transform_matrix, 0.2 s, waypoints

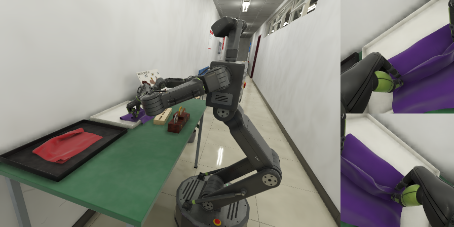R 581 -8 812, -4 14 -99, 96 28 0, 0, tips 15 38 125, 16 53 126, 6 45 63, -11 43 56, -22 42 51. L 547 165 814, 1 -14 -99, -99 -11 1, 0, tips 15 -40 125, 16 -55 126, 6 -45 63, -10 -43 56, -22 -42 51. Base. Camera -123 1083 1235, 39 -86 -33, -90 -43 6
right matrix: -0.276 0.960 -0.041 0.581 0.950 0.279 0.140 -0.008 0.146 0.000 -0.989 0.812; gripper: 0.000; thumb: 0.015 0.038 0.125; index: 0.016 0.053 0.126; middle: 0.006 0.045 0.063; ring: -0.011 0.043 0.056; little: -0.022 0.042 0.051
left matrix: 0.105 -0.994 0.009 0.547 -0.984 -0.105 -0.143 0.165 0.143 0.007 -0.990 0.814; gripper: 0.000; thumb: 0.015 -0.040 0.125; index: 0.016 -0.055 0.126; middle: 0.006 -0.045 0.063; ring: -0.010 -0.043 0.056; little: -0.022 -0.042 0.051
base: 0.000 0.000 0.000

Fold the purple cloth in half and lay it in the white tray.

right matrix: -0.279 0.959 -0.040 0.585 0.949 0.282 0.141 -0.008 0.146 0.002 -0.989 0.818; gripper: 0.018; thumb: 0.015 0.023 0.124; index: 0.015 0.071 0.126; middle: 0.006 0.044 0.073; ring: -0.010 0.041 0.062; little: -0.021 0.039 0.058
left matrix: 0.114 -0.993 0.010 0.551 -0.983 -0.114 -0.144 0.165 0.145 0.007 -0.989 0.819; gripper: 0.016; thumb: 0.015 -0.023 0.124; index: 0.015 -0.070 0.125; middle: 0.006 -0.043 0.072; ring: -0.010 -0.041 0.065; little: -0.021 -0.039 0.058
